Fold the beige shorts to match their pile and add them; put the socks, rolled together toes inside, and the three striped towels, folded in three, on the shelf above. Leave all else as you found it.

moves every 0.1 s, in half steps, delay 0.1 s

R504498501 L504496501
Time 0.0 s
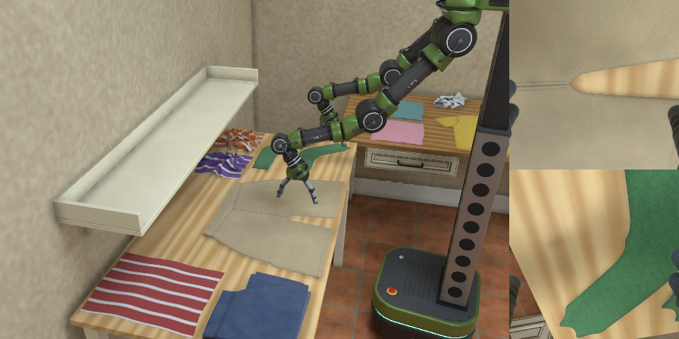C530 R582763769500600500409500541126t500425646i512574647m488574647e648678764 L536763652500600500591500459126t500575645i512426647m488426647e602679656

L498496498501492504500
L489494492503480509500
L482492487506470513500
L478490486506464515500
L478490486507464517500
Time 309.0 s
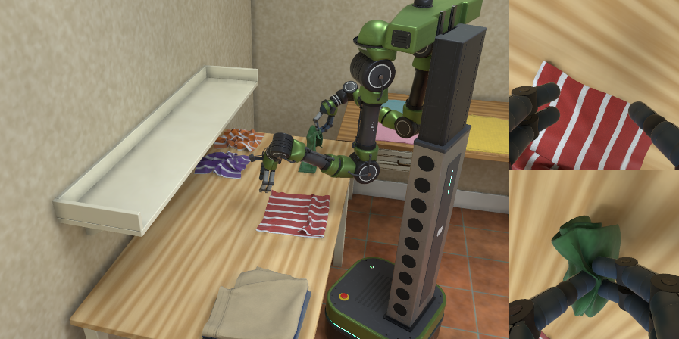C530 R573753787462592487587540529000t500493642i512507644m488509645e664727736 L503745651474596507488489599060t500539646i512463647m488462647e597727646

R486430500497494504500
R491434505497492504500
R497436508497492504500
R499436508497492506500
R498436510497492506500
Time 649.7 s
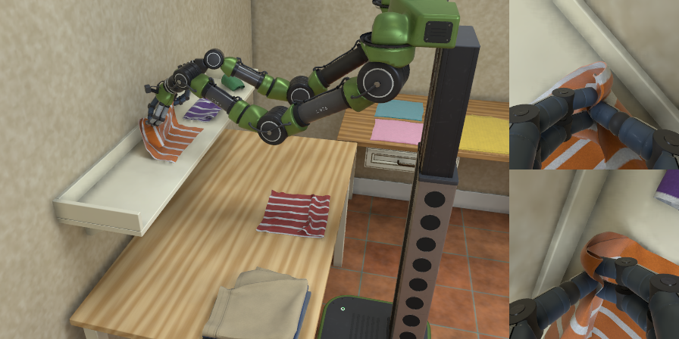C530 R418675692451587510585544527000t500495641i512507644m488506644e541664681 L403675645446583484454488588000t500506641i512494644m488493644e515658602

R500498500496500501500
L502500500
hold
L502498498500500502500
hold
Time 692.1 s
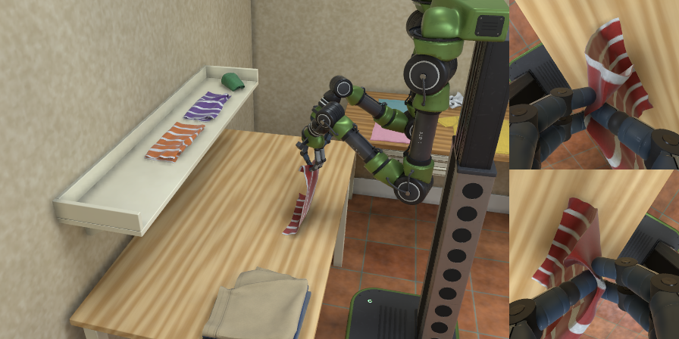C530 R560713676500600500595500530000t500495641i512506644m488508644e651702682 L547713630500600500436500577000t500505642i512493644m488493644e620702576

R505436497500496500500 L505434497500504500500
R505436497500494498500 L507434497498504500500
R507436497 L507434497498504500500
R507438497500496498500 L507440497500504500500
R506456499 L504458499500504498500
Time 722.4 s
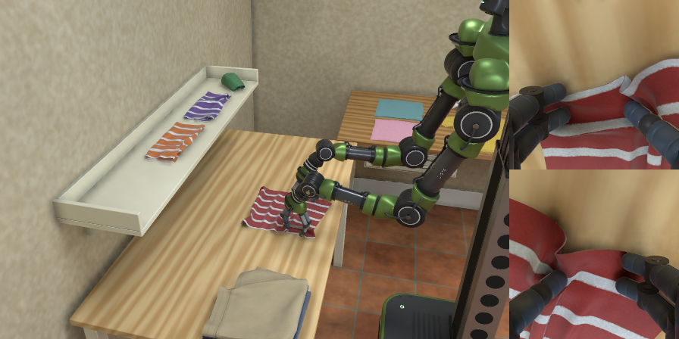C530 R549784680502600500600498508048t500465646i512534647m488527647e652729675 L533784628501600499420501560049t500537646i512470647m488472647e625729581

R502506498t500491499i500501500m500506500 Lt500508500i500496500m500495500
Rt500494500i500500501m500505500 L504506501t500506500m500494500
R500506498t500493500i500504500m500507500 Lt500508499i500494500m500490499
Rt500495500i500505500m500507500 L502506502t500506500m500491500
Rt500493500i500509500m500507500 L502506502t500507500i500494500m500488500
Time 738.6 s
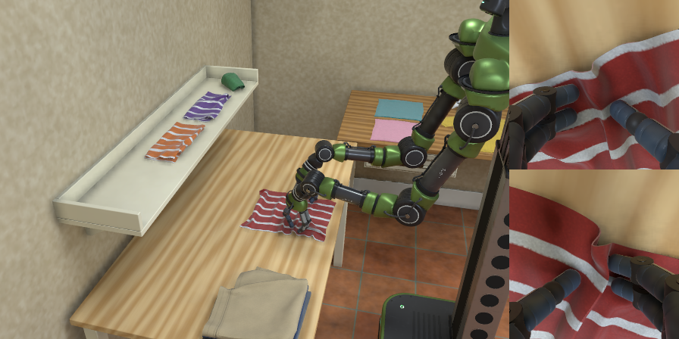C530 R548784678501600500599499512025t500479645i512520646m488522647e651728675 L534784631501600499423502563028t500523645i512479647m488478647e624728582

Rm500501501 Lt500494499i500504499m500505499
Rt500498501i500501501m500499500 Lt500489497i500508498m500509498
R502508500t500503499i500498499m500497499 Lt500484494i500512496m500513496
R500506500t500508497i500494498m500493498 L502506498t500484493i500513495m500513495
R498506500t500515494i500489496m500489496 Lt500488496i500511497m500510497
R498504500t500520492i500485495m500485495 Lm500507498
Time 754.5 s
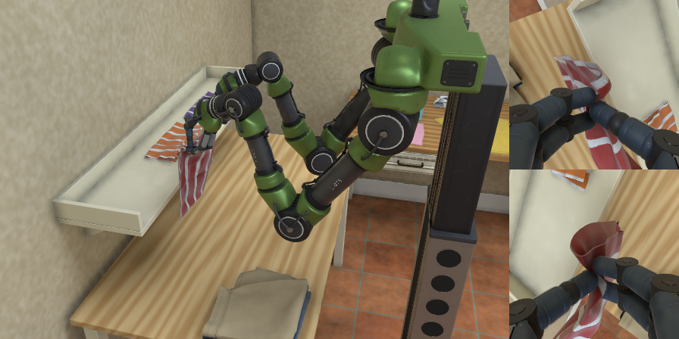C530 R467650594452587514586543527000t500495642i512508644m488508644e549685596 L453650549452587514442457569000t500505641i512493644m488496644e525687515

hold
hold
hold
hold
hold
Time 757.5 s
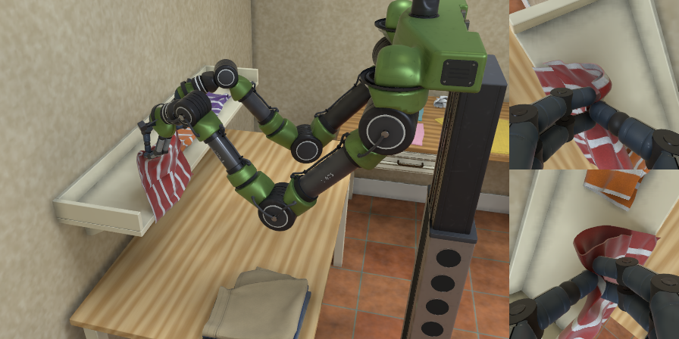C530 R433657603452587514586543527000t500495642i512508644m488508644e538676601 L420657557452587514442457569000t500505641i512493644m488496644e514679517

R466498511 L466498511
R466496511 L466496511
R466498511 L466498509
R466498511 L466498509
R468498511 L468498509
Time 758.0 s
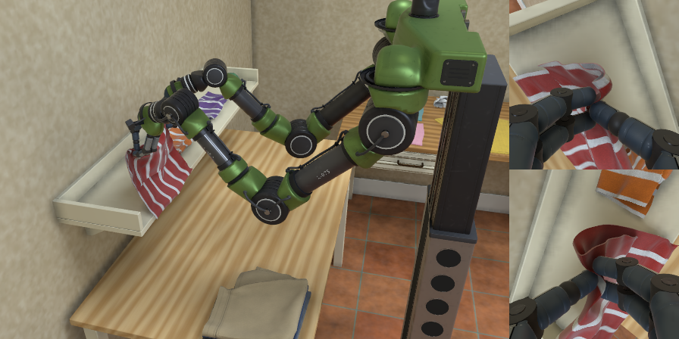C530 R424657606452587514586543527000t500495642i512508644m488508644e533671602 L411657560452587514442457569000t500505641i512493644m488496644e509673518

R470498510 L470498510
R481498507 L481498507
L491498503
hold
hold
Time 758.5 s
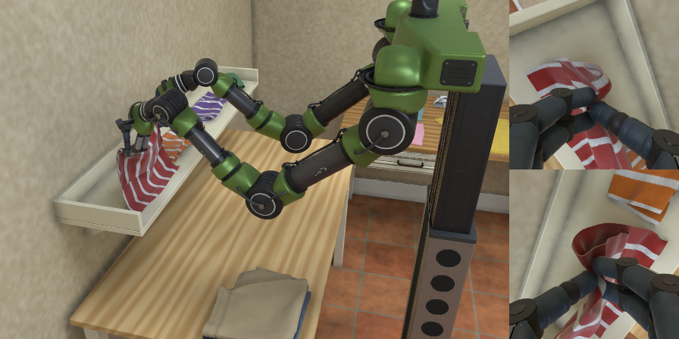C530 R419657608452587514586543527000t500495642i512508644m488508644e530668603 L406657562452587514442457569000t500505641i512493644m488496644e506671519

hold
hold
hold
hold
R502498500 L502500500
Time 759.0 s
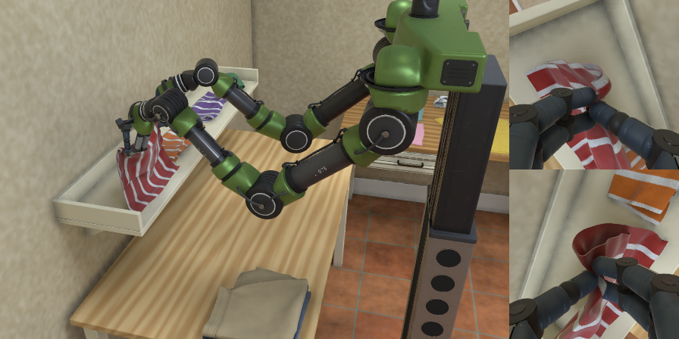C530 R419657607452587514586543527000t500495642i512508644m488508644e530669603 L406657561452587514442457569000t500505641i512493644m488496644e506671519

R496504501 L495504503
R488510502 L487510504
R481514505 L483514505
R479514505 L479516505
R479516505 L479516505
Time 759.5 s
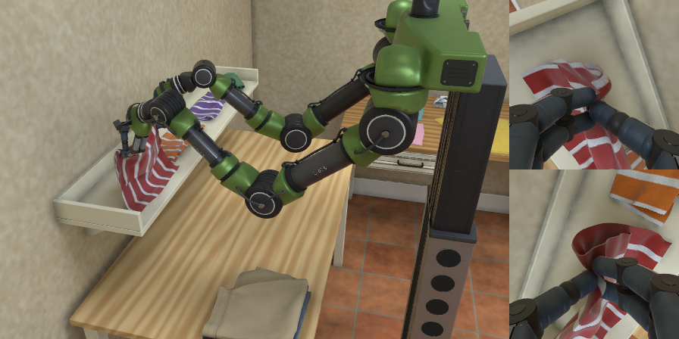C530 R416659608452587514586543527000t500495642i512508644m488508644e529667603 L403659562452587514442457569000t500505641i512493644m488496644e506670519

R479516505 L479516505
R479514505 L481514505502500502500
R481514505 L481514505
R479514505 L479514505
R479514505 L477514505
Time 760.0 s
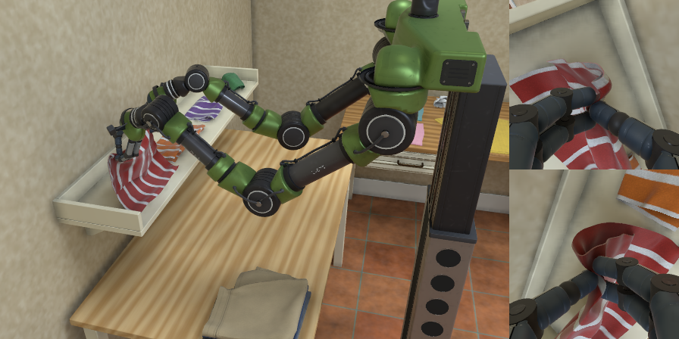C530 R411663609452587514586543527000t500495642i512508644m488508644e528665604 L398663563452586514442456569000t500505641i512493644m488496644e504668519

R477514507 L477514507
R477514507 L477514507
R475514506 L477514507
R477514505 L477514505
R477512505 L477512505
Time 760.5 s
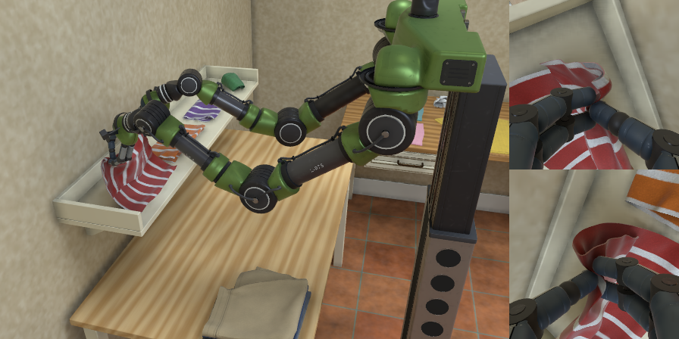C530 R405667610452587514586543527000t500495642i512508644m488508644e526663604 L392667565452586514442456569000t500505641i512493644m488496644e502666519

R477512507 L477512505
R477510507 L477510507
R476506509 L475506506
R475502506 L474504508
R475504506 L475502506
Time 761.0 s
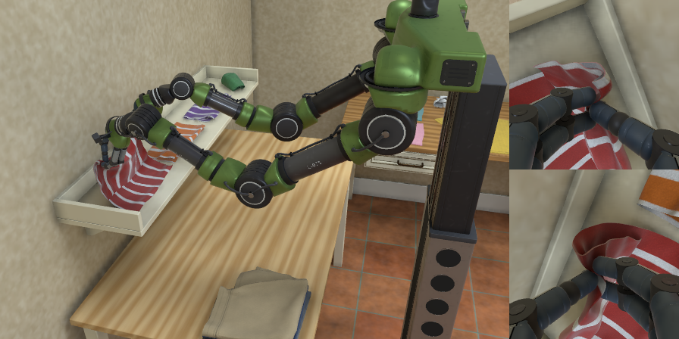C530 R398669612452587514586543527000t500495642i512508644m488508644e522657605 L385670566452586514442456569000t500505641i512493644m488496644e499661520

R475502506 L477502507
R477504507 L477504507
R475502506 L477502507
R477504507 L477502507
L485500504
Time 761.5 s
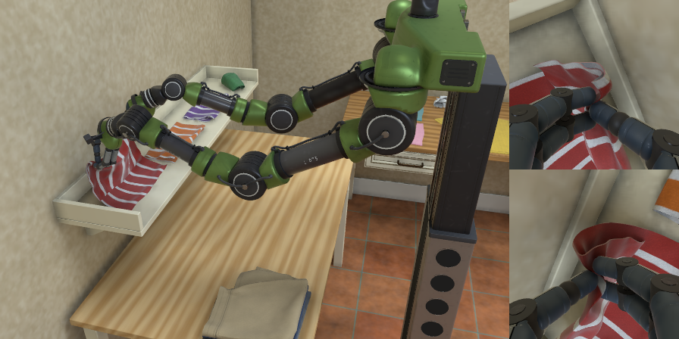C530 R392671613452587514586543527000t500495642i512508644m488508644e518649606 L379671568452586514442456569000t500505641i512493644m488496644e495655521

hold
hold
hold
hold
hold
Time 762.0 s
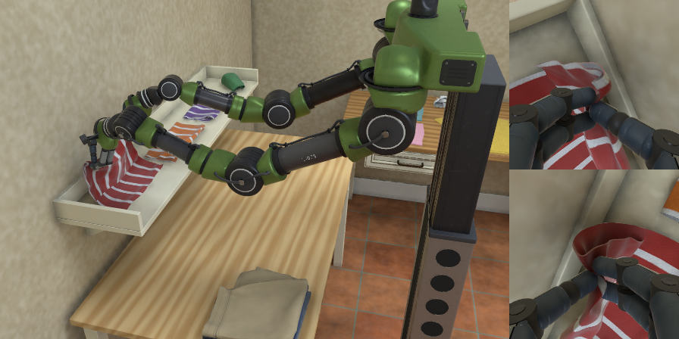C530 R390671614452587514586543527000t500495642i512508644m488508644e518648606 L377671568451586514442456569000t500505641i512493644m488496644e494654521

hold
L504496501
hold
hold
R508508499 L508508499500500498500
R512518500502500500500 L510518498
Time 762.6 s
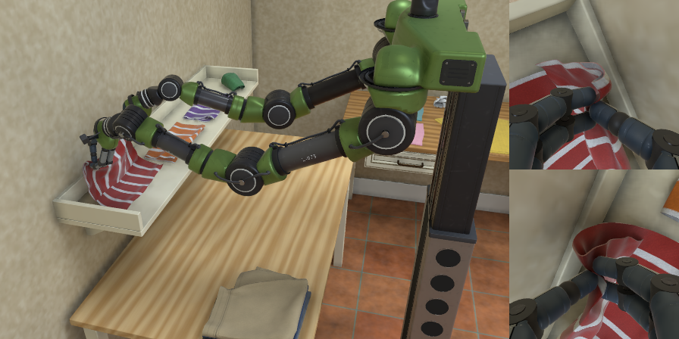C530 R390671614452587514586543527000t500495642i512508644m488508644e518648606 L377671568451586514442456569000t500505641i512493644m488496644e494654521

R516518498 L515518496
R521510495 L519510495
R525504494 L525504494
R527502494 L528502492
R527500494 L527500494
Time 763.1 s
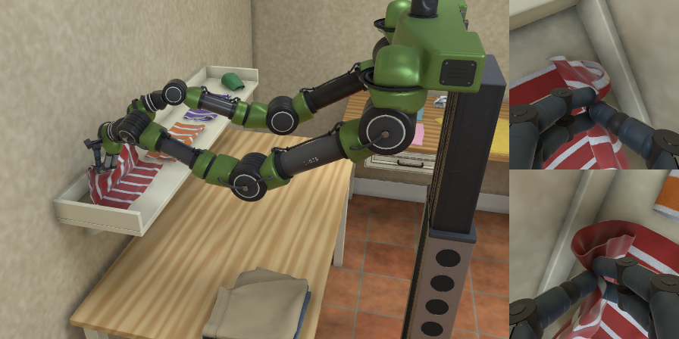C530 R394675613452586514586543528000t500495642i512508644m488508644e521655605 L381674567452587514442456569000t500505641i512493644m488496644e497659520

R525502494 L525502494
R528508492 L525506494500500502500
R528510492500500502500 L528512492499500504500
R529514492501500504500 L529514492501500504500
R529514492501500506500 L529514492501500504500
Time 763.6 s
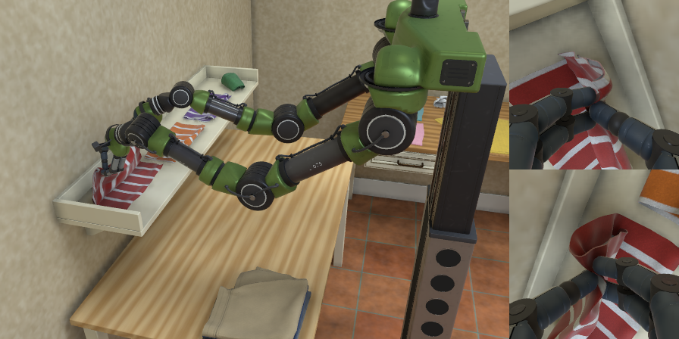C530 R400676611451586514585544528000t500495642i512508644m488508644e525662604 L386676565451586514443455569000t500505641i512493644m488496644e502666519

R529516492501500506500 L529514492501500504500
R529514492501500506500 L529514492501500506500
R527516494 L527516494501500506500
R525520494501502504500 L525520494501500506500
R523522493501502506500 L523522495503498505500
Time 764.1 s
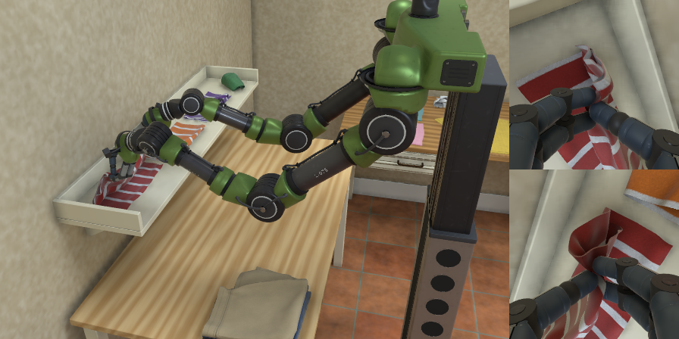C530 R405680610448584515584547528000t500495642i512508644m488508644e531669603 L391680564447584515444453568000t500505641i512493644m488496644e507672517

R521524493501502506500 L521524495503498505500
R521524493501500506500 L521524495501498504500
R521524495501500506500 L521522493501500506500
R523522495501500506500 L523522493501500506500
R523522495501502506500 L523522493503500505500
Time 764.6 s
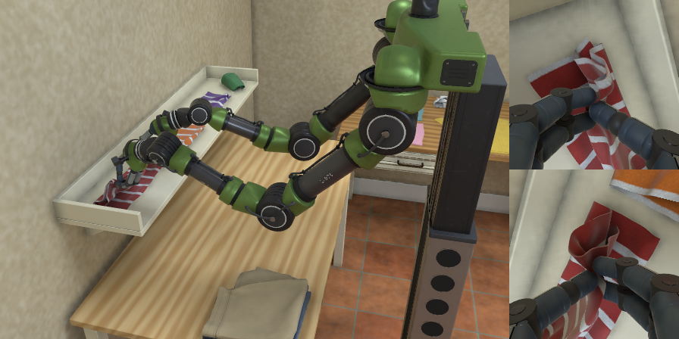C530 R409686608444581516582551528000t500495642i512508644m488508644e537675602 L396685562444581516445449567000t500505641i512493644m488496644e513678515

R519522495 L521520495503498505500i500515493
R517520497501502504500 L521522495
R515520496499502504500 L519520497501498504500
R515518496499502504500 L519520497501498504500
R515518496499502504500 L519518495
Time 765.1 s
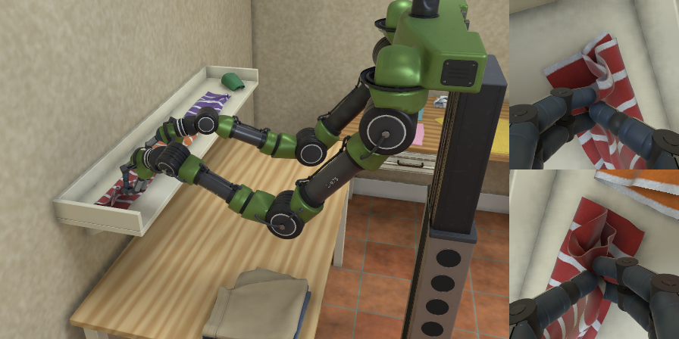C530 R412690607441579517580554527000t500495642i512508644m488508644e542680602 L400690561441579517446447565000t500505641i512493644m488496644e519683514

R515518496501500504500 L519518495503500505500
R515518496501500504500 L519518495
R517518497 L517518497502500502500
R515516496499500504500 L515514496
R514516498 L514516498500500502500
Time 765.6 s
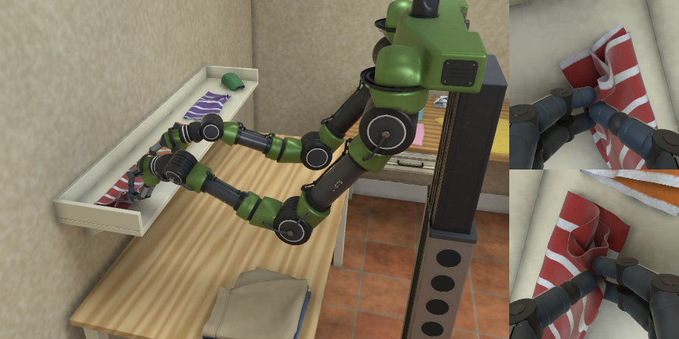C530 R415695607439577518579556527000t500495642i512508644m488508644e547684601 L403695560439578518447444564000t500505641i512493644m488496644e525688512

L510512498
R506504499 L506504499
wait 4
R502498500 L502498500
hold
hold
R504500501495500503500 L502500500508498501500
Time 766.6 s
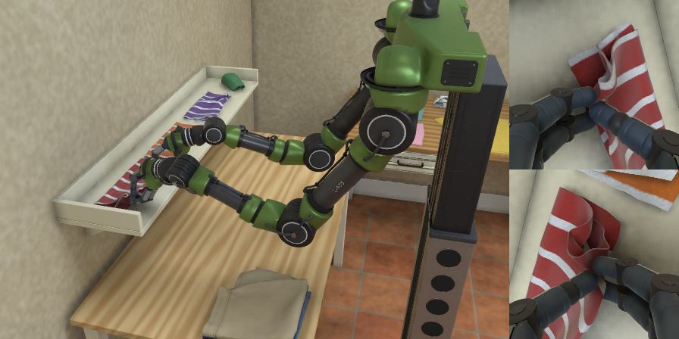C530 R416697606439577518578556527000t500495642i512508644m488508644e549685601 L404697560439577518448444564000t500505641i512493644m488496644e526689511

R506500501489498506500 L504502499514496500500
R508502501485498508500 L507504497518496499500
R508502501483498507500 L507502497518496499500
R508504501482498509500 L507502497518496499500
R508502501482496509500 L505502497518496499500
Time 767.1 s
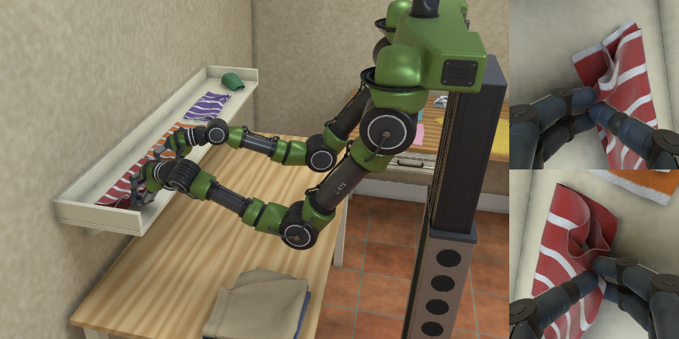C530 R417698606435575510575562522000t500495642i512508644m488508644e551687602 L405698560439575525446438556000t500505641i512493644m488496644e528690510

R508502501482496509500 L507502497520498499500
R508502501483496507500 L507502497520498499500
R508502501483498507500 L507504497518496499500
R508502501483498507500 L504502499518496501500
R508502501482496509500 L506502499518496499500
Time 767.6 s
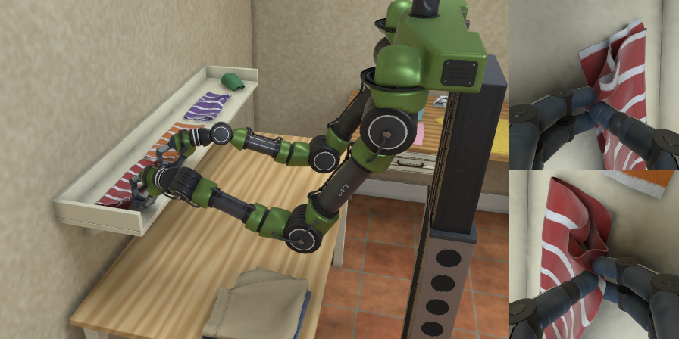C530 R418698606430572498571569515000t500495642i512507644m488508644e554689604 L405698559439571534444431545000t500505641i512493644m488496643e530691508

R508504501483496507500 L507502497518496499500
L505502497512498500500
R504500501493500503500 Lt500485492
R502498498498500502500
hold
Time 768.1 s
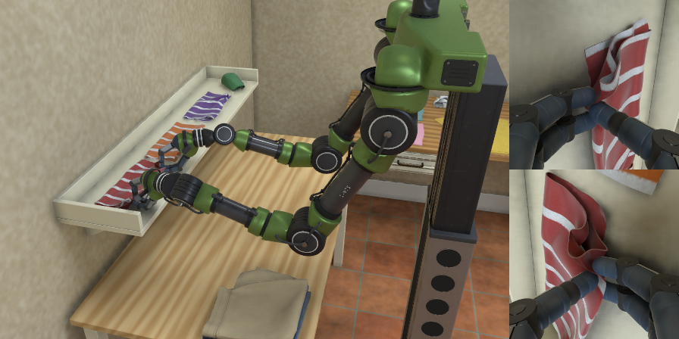C530 R419699606427568490568573509000t500495642i512507644m488508644e556690605 L406699559438568540443427537000t500504641i512493644m488498643e532692507

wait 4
L504498501
hold
hold
R502494498t500514493i500487495m500489495 L502496502t500488494i500514494m500507497
R500492498t500504498i500496498m500497498 L502494502t500497499i500505498m500499500
R500492498t500491503i500506502m500506502 L501492504t500510504i500494501m500489503
R498494498t500488504i500508502m500508503 L500492502t500512505i500492502m500487504
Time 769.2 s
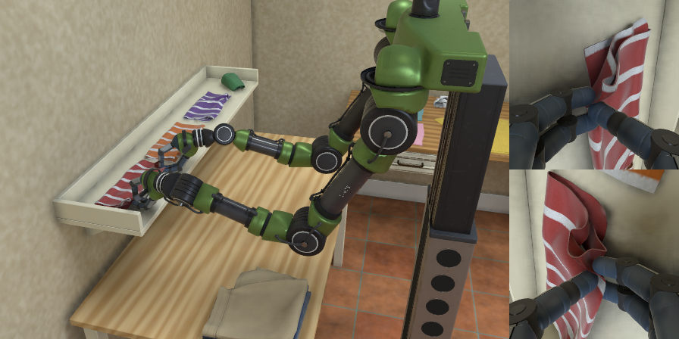C530 R418699606427568490567573509000t500495642i512508645m488508644e556690605 L406699559438568540443427537000t500504641i512492645m488498643e532692507

R498494498t500483504i500513502m500513503 L500492502t500518505i500487502m500486503
R500494498t500490502i500508501m500508501 Lt500510502i500492501
R509494497t500496500 L508496499
R517496497 L517496497
R523496493 L523496495
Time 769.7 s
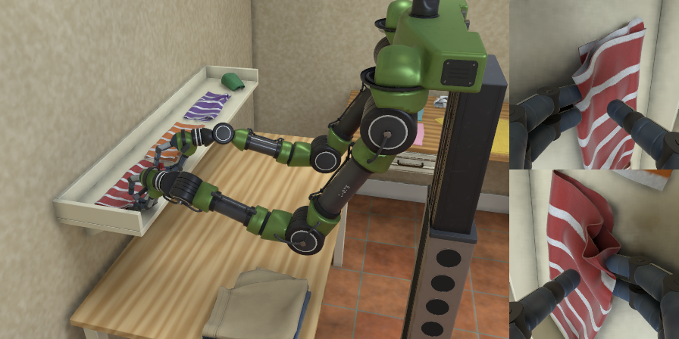C530 R418698606427568490567573509023t500479646i512519647m488519647e555689605 L405698560438568540443427537022t500520646i512481647m488482647e531692507

R527496494500498500500 L527496494
R529496492500496500500 L529498492500502500500
R529498492500494500500 L529498492500504500500
R529496492500492500500 L529496492500506500500
R532498491500490500500 L532498491500506500500
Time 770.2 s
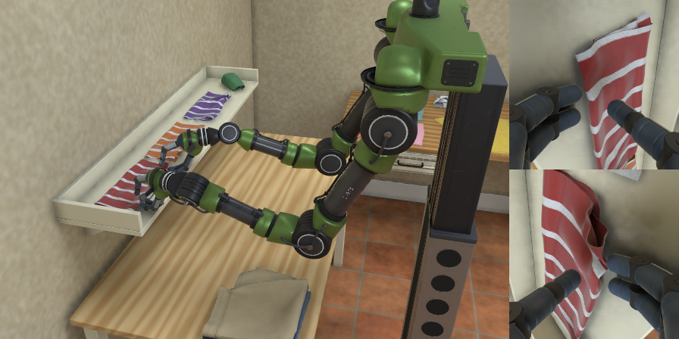C530 R424697604428568489567573511023t500480645i512519647m488519647e561692605 L411697558439568541444427538022t500520646i512481647m488481647e537695505

R532498491500490500500 L534498491500506500500
R532496491500490500500t500496500i500504500m500504500 L531494493500506500500t500503500i500496500m500496500
R526488492501494496500t500491500i500509500m500509500 L525486496499504496500t500509500i500491500m500491500
R519476493501496494500m500508500 L519478497497502493500
R513470494501498492500 L514472498495500493500
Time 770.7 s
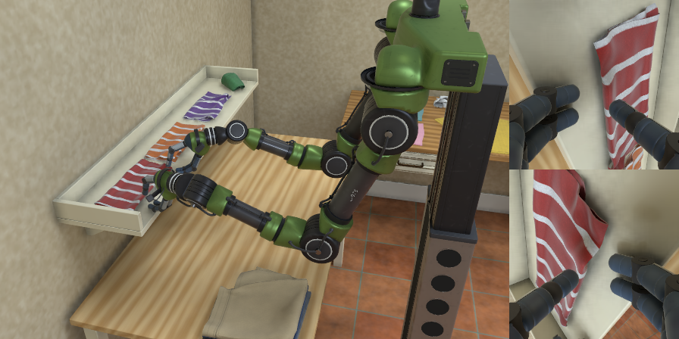C530 R430696602429569484567572515034t500474645i512525647m488525647e564694605 L418696557441569543444427540033t500526646i512476647m488476647e540696504

R511470494503500490500 L512470500495500493500
R511470494503500490500 L512468500495500493500
R513468494502500490500 L514468498495500493500
R515468494501500492500 L514468498495500493500
R515468494501500492500 L514468498495500493500
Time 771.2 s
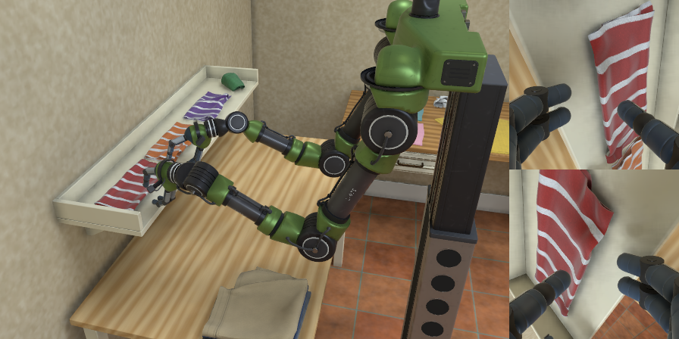C530 R432690601434573485571568517040t500471645i512528647m488528647e562693605 L420691556445573540441432543040t500529646i512472647m488472647e538695505

R513468494503500492500 L514468500495500493500
R511470496501500492500 L514470500495500493500
R509480497501500494500 L510480500
R506490499 L506490499
hold
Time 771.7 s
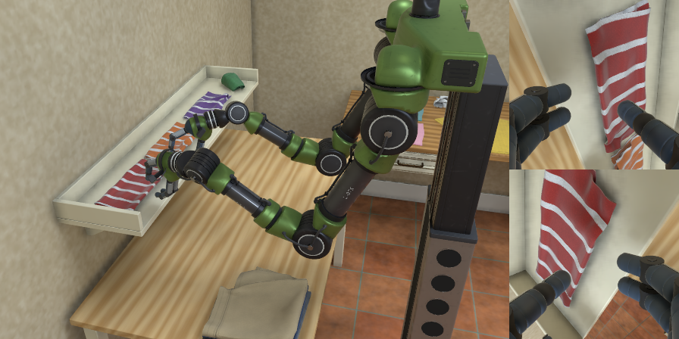C530 R434684600438577486575563518040t500471645i512528647m488528647e559692604 L422685556449577538438436545040t500529646i512472647m488472647e535694506

hold
hold
B500498500
B500490500
B501479500
L505496507498500500500 B502468500
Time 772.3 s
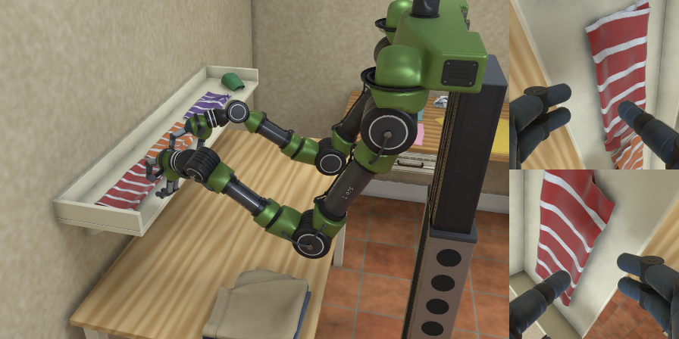C530 R435684601439578486576563518040t500471645i512528647m488528647e560692609 L423684557449577538437436545040t500529646i512472647m488472647e536694510

B502459500
B502451500
B502444500
B503440500
B503438500
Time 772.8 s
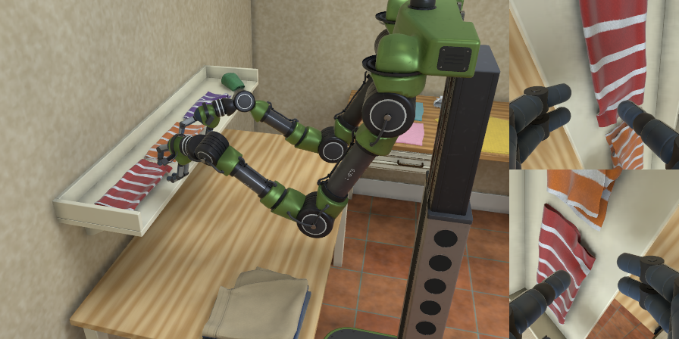C530 R441684628439578486576563518040t500471645i512528647m488528647e567692636 L429684584449578537437437546040t500529646i512472647m488472647e542694537

B503437500
B502437500
B502440499
B502445499
L502498498 B502452500
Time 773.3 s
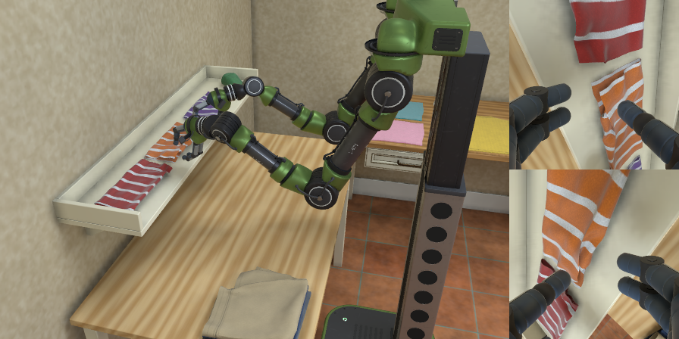C530 R448684658439578486576563518040t500471645i512528647m488528647e573692662 L436684614449578537437437546040t500529646i512472647m488472647e549694564

B502461500
B501470500
B501480500
B501491500
hold
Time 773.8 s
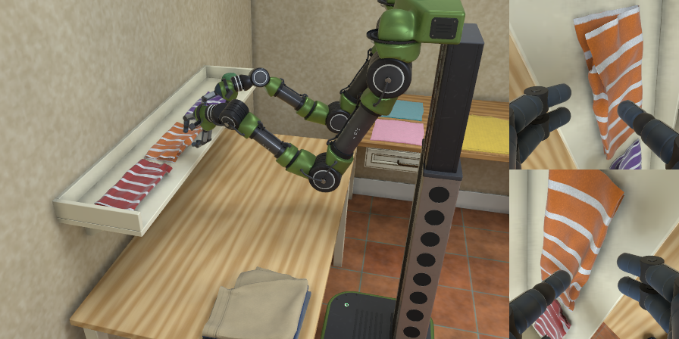C530 R453684677439578486576563517040t500471645i512528647m488528647e578692681 L441684634449578537437437546040t500529646i512472647m488472647e553694583

hold
R505494531500504500500 L516494488494502501500t500506500i500494500m500494500
R513490571500508498500 L530490486486502502500t500510500i500490500m500490500
R517488600500510498500 L541486484482502501500
R518486604500510498500 L545486485480502501500
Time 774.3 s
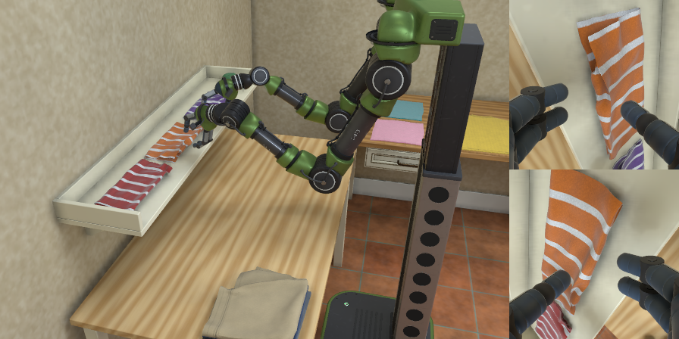C530 R454683682439578487576563516040t500471645i512528647m488528647e578692683 L443684631449579535438438548049t500534646i512468647m488468647e554694583

R517486602500510498500 L543486482480504501500
R515486597500510498500 L542486478482504501500
R514486595500510498500 L540486476482504499500
R514486595500510498500 L540488476482502499500
R515486597503510496500 L542488478480504501500
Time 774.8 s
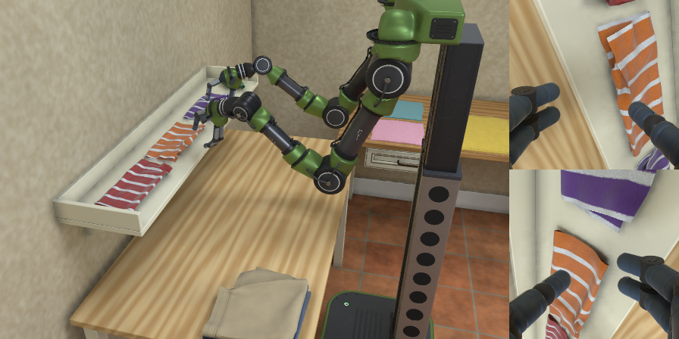C530 R457681705439579492578561510040t500471645i512528647m488528647e577690691 L452681627449583524440446558060t500539646i512462647m488463647e558696583

R517488600503510496500 L542488478480504501500t500504500i500496500m500496500
R515490599501510496500 L542488478486504498500t500510500i500490500m500489500
R511496597 L542492476491504495500
R509496597501506496500 L542496476495504493500
R507498596501506496500 L540496476495504493500
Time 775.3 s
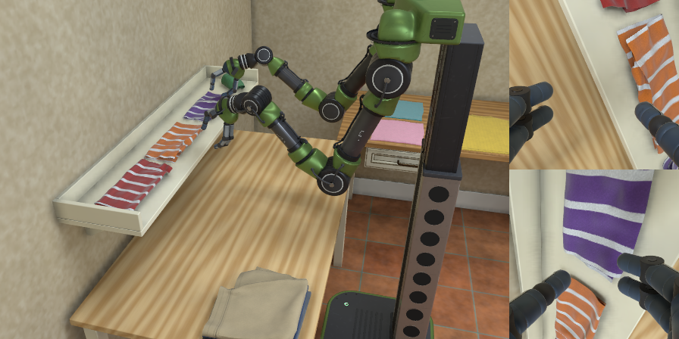C530 R460679729441581496580559505040t500471645i512528647m488528647e575687701 L462679622451586515441455567077t500548646i512454647m488453647e561697582

R510498595501506496500 L540496476495504491500
R509498597501506496500 L540494476495504491500i500499500
R509498597501506496500 L540496476
R509498597501506496500 L540496476495502493500
R509498597501506496500 L540496476495504493500
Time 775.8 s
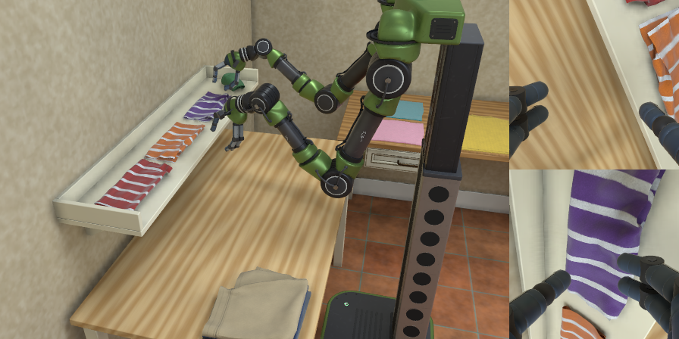C530 R461679751444583499583556501040t500471645i512528647m488528647e572681711 L471678617455589513441460570080t500549646i512452647m488452647e564698580

R508498590501506496500 L540494478495504491500
R507498562 L529496484
hold
R503498507 L505500495
hold
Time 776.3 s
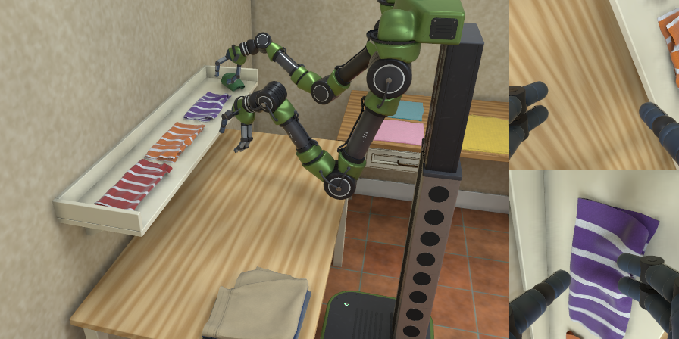C530 R462679766445584501584555499040t500471645i512528647m488528647e570677717 L477677613459591512441464572080t500549646i512452647m488452647e565698579

hold
hold
hold
R490514500
R479528503502500502500
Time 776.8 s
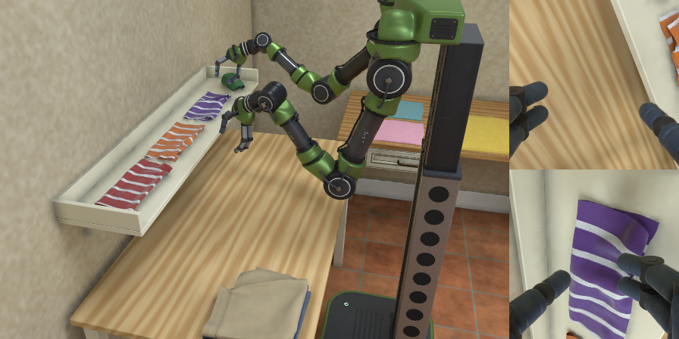C530 R462680766445584501584555499040t500471645i512528647m488528647e570677717 L477678613460591512440464572080t500549646i512452647m488452647e565698579

R469540505501500504500
R471540506501502506500
R479528505
hold
hold
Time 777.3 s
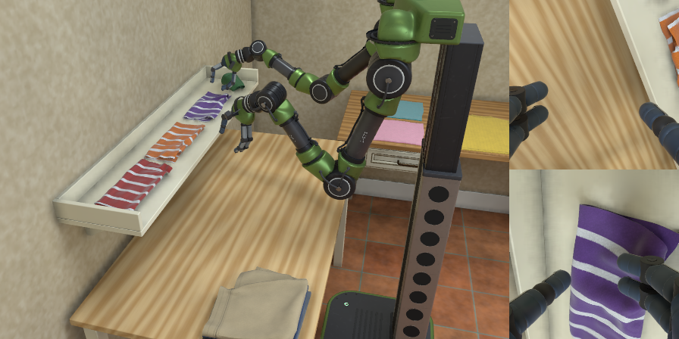C530 R456687768443582502582557498040t500471645i512528647m488528647e569676717 L477678613460591512440464572080t500549646i512452647m488452647e565698579

hold
hold
hold
R503500496
R503504496
R502508498
